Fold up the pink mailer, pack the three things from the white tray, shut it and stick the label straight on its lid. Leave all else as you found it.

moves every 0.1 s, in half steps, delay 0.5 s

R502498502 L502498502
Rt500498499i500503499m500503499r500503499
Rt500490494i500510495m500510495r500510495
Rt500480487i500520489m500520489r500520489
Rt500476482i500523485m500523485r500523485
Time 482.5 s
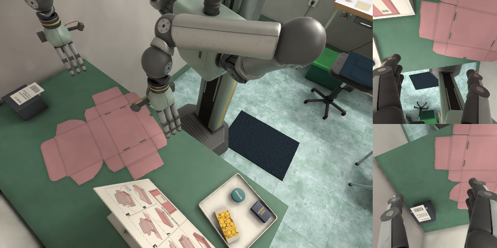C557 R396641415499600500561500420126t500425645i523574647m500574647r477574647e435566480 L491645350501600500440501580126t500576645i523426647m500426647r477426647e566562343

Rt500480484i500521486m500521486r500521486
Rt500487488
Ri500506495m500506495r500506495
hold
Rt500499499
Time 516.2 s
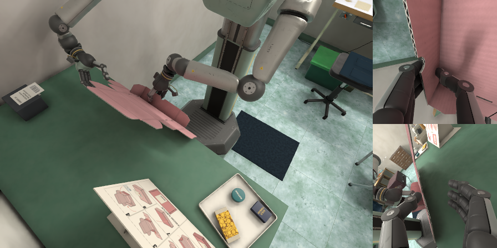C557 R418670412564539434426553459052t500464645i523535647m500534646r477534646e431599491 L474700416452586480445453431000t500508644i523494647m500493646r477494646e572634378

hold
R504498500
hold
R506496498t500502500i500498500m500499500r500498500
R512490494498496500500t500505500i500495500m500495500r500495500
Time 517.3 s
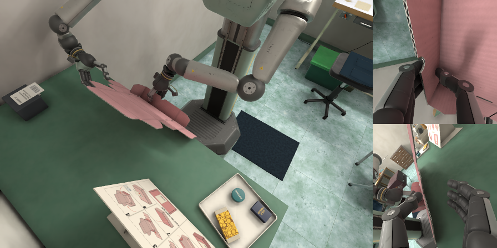C557 R420669411567538436427552455046t500467645i523531647m500531646r477531646e431598490 L474701416452586480445453431000t500508644i523494647m500493646r477494646e572634378

R569504454496506494500t500505500i500495500m500495500r500495500
R551504465496506496500i500495500m500495500r500495500
R534502479t500505500i500495500m500496500r500495500
R518500492t500505500i500495500m500496500r500495500
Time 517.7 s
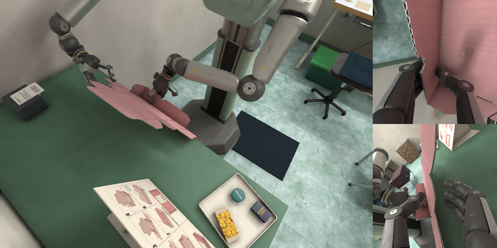C557 R431664403571537441430548446037t500472645i523525647m500526646r477526646e430598492 L474701416452586480445453431000t500508644i523494647m500493646r477494646e572634378

Ri500495500m500496500r500495500
R502498498t500504500i500495500m500496500r500495500
Rt500504500i500495500m500496500r500495500
Rt500504500i500495500m500496500r500495500
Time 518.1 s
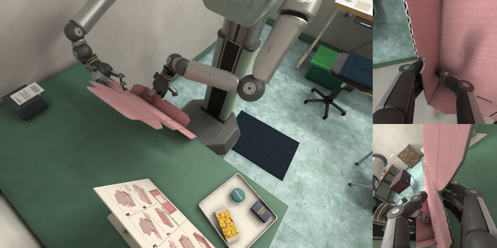C557 R445665394570533437430548447025t500477645i523519647m500520646r477520646e435609497 L474700416452586480445453431000t500508644i523494647m500493646r477494646e572634378

Rt500504500i500495500m500495500r500495500
Rt500504500i500495500r500495500
R502500502t500504500i500495500m500495500r500495500
Rt500504500i500494500m500495500r500495500 Lt500481491i500520489r500518491
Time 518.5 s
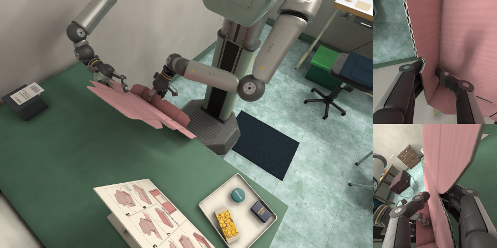C557 R445665394570533437430548447018t500481645i523514647m500516646r477515646e435609498 L474701416452586480445453431000t500508644i523494647m500493646r477494646e572634378

R502498500t500504500m500495500r500495500
Rt500504500i500499499m500495500
Rt500504498i500496498m500498499r500498499
Rt500514494i500491496m500494497r500494497
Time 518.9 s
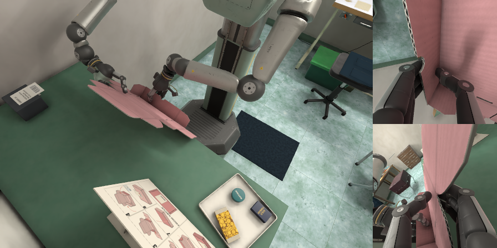C557 R445665394570533437430548447008t500486645i523509647m500511646r477509647e435609497 L474701416452586480445453431000t500508644i523494647m500493646r477493646e572634378

Rt500522487i500485493m500490494r500489494 Le504506508
Rt500524485i500484492m500488494r500488493 Le519522522
Rt500524486i500483492r500487493 Le529532531
Rr500487494 Le533534535
Le529530535
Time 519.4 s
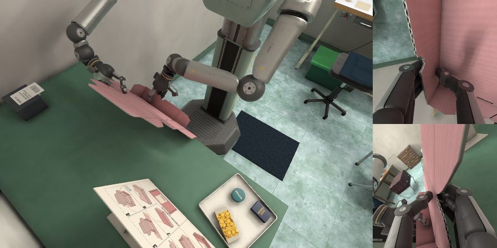C557 R445665394570533437430548447001t500488645i523507647m500506646r477505647e435609497 L474701416452586480445453431000t500509644i523494647m500493646r477493646e572634378

Le527528535
Le523526537
R502500500 Le519522536
R502502500496498504500 L504502496500486498500
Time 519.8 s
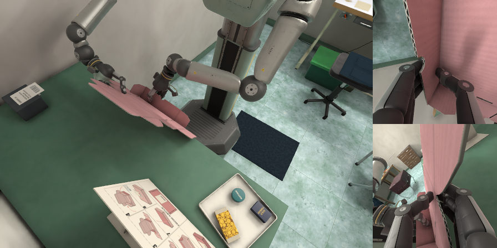C557 R445665394570533437430548447000t500490644i523506647m500505645r477504646e435609497 L474700416453586480445453431000t500509644i523494647m500493646r477493646e578639383

R502506498492498508500 L506502498502476496500
R502510496488498510500 L508502498504484496500
R504516498486496512500 L514502498506494494500
R506522498484496516500 L518500498508498492500
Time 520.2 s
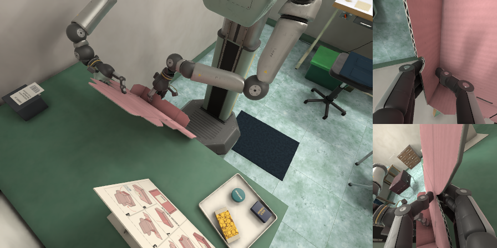C557 R445665394570532437430548447000t500490644i523506647m500505645r477504646e435609497 L474700416453586480445454431000t500509644i523494647m500493646r477493646e582644389

R508528498482496520500t500523487i500481491r500490495 L520498498510500492500t500481491r500520490
R510532502481494522500 L522494499512502490500
R512536506481494522500 L524490501514502490500
R516538512481494522500i500478490r500493496 L522486503512502490500
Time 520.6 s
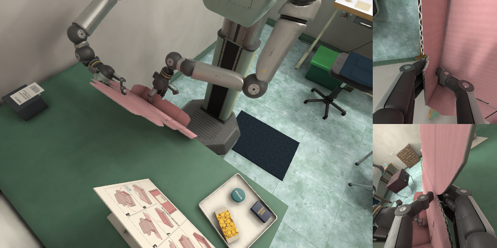C557 R445666393570532436429542444000t500490644i523506647m500505645r477503646e435609497 L474701416456587478450456425000t500509644i523496647m500494646r477493646e582645393

R518538514481494522500 L524484501512502490500
R520536518483496522500 L522478499512502492500
R522536519484496520500 L522478499512504492500
R520532520488496518500i500481491r500490495 L520480500510504490500t500479489i500518489m500511494r500516491
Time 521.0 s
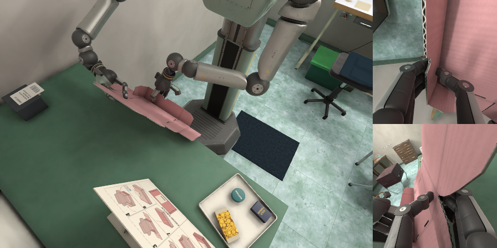C557 R446672392568532434427525437000t500490644i523509648m500506646r477501645e436611497 L478701417460591485446464423000t500509644i523496647m500494646r477493646e588649401

R520530518490496516500 L518482498508502492500
R518526516492498514500i500483493r500488494 L514484496506502494500
R518520514496498512500 L512490496506502494500
R514514510i500485494r500486492 L508496498
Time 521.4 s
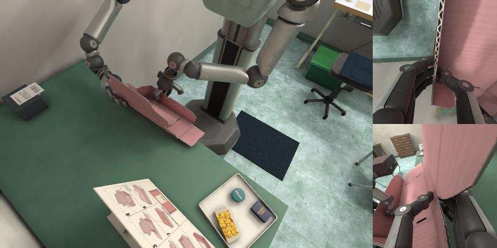C557 R448680394565531431426505433000t500490644i523507647m500505646r477503646e439615500 L483698418466594496442476422000t500510645i523496647m500495646r477495645e591653416

hold
Ri500487495m500489495r500484491
hold
Rt500518491i500490497m500492497r500488494 Li500516491m500509495
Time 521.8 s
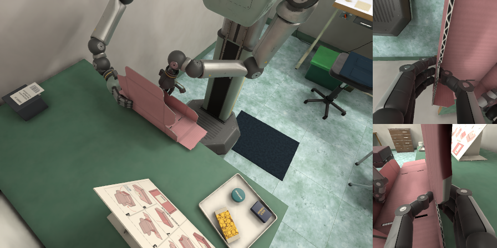C557 R451685397563531429428491432000t500490644i523505645m500505645r477505647e440617504 L487694418471596503439484422000t500510645i523496646m500495645r477495645e589653429

R508508504504500500500t500506497i500497499m500497499r500496498
R510508506506500498500t500499500i500499500m500501500r500501500
R512508508508498498500i500501500
R512508508508498498500t500499500m500501500
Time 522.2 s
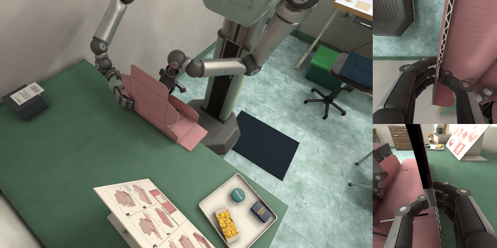C557 R452686398563531429428488431000t500490644i523504645m500505645r477506647e441617505 L487693418472596504438486422000t500510645i523496646m500495645r477495645e588653432

R512506506506498496500t500499500i500501500r500499499
R512506508506498494500t500497500i500503499m500502499r500500499
R512506508508498492500t500493500i500510499m500507499r500505498
R514506508508498492500t500489501i500515500m500513500r500511498
R512504506506498492500t500486501i500518500m500517500r500513497
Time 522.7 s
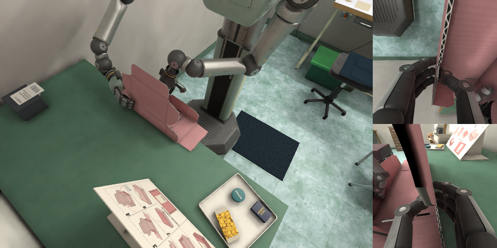C557 R453687398564532430428491431001t500489644i523505646m500507646r477509648e441617505 L487693418472596504438486423000t500510645i523496646m500495645r477495645e588653432

R512504508506498492500t500485501i500522500m500518500r500515497
R510500508506498492500t500486500i500521499m500519498r500516497
R510498508506498492500t500486500i500520499m500519498r500517498
R508496508506500492500t500487500i500518498m500518498r500517498
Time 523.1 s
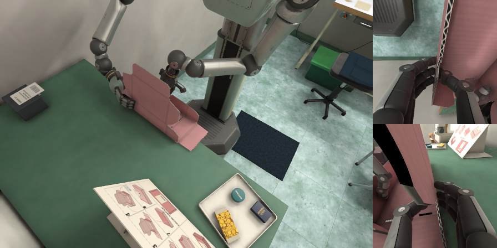C557 R454687399565531431429495430007t500487644i523509645m500511646r477514648e441617504 L487693418472596504438486423000t500510645i523496646m500495645r477495645e588653432

R508496506504500494500t500487500i500516498m500508501r500517499
R508496506504498494500t500487500i500514498m500503502r500517499
R508494506504498494500t500486500i500512499m500502502r500516499
R508494506504498494500t500486499i500504501m500506501r500515499
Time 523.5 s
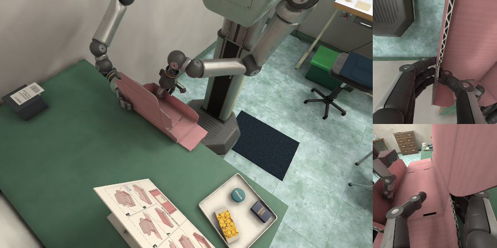C557 R455687400568530433430503429047t500470645i523537645m500535645r477533645e441618502 L487693418473596504438486422000t500510645i523496646m500495645r477495645e588653432

R508496508504498494500t500486500i500500503m500509501r500506502
R506496508504500494500t500486500i500500503m500513500r500501503
R506494508504500494500t500487500i500503502m500515499r500500503
R508494508504498494500t500488500i500507501m500517498r500503502
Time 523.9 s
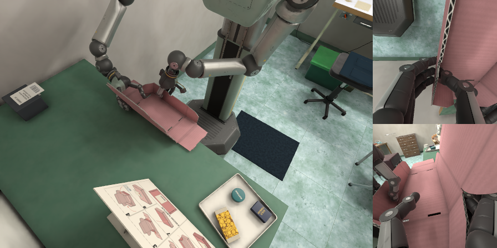C557 R457687402570529435431509429073t500456645i523555643m500547646r477553643e440618502 L487694418473596504438486423000t500510645i523496646m500495645r477495645e588653432

R508494506504498494500t500487500i500510501m500516498r500507502
R506496506504498494500t500490500i500509501m500513498r500507501
R506496508504498494500t500489498i500513499m500514496r500512499
R508494506502498496500t500486495i500515496m500514494r500515496
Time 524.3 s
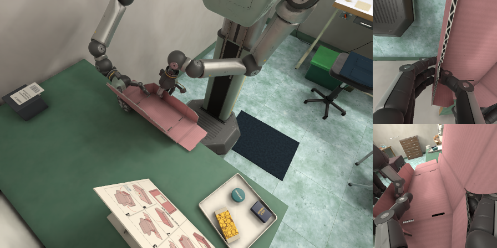C557 R457686403572528437432514428096t500443645i523559645m500556647r477562644e440617502 L487693418473596504438486422000t500510645i523496646m500495645r477494645e588653432

R508496508500496498500t500487493i500517492m500515492r500519492
R506496508t500485491i500515490m500515490r500518489
R506496508500496500500t500488491i500515488m500513489r500516488
R504496508500496500500t500492494i500510492r500508493
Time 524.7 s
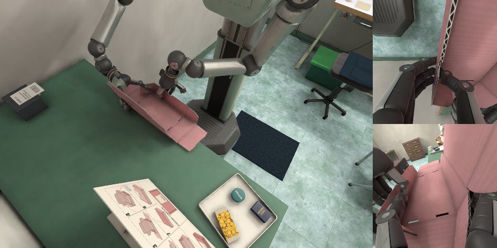C557 R458685405575526439434520428126t500428645i523572646m500578644r477569647e440617501 L487694418473596505438486423000t500510645i523496646m500495645r477494645e588653432

R504496506500496498500i500499499r500499499
R504496506t500499499i500493503m500501498r500495502
R504494506500496500500m500497501r500495503
R504496508500496500500i500495502m500497501
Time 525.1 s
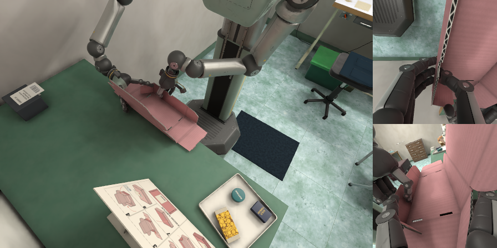C557 R459685406576525441436521426126t500416640i523589640m500593637r477587640e440616500 L487694418473596505438486422000t500510645i523496646m500495645r477494645e588653432

R506498506498494500500m500496501
R506498506498494500500i500498501m500497501
R506496506500494502500i500498501m500498501
R510498508500494502500m500499500 Lt500478488i500515492m500509496r500518491
